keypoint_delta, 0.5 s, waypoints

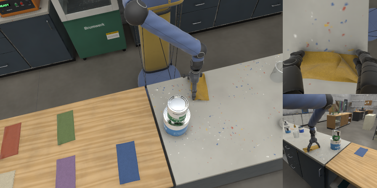R 260 1189 844, 0 100 0, 3 0 100, 152, tips 0 -91 177, 15 90 178, -15 89 178. Camera 1210, -8 83 56, 100 9 0

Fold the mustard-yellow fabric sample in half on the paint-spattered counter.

R502477496500499514498500486t500512500i500487500m500488499
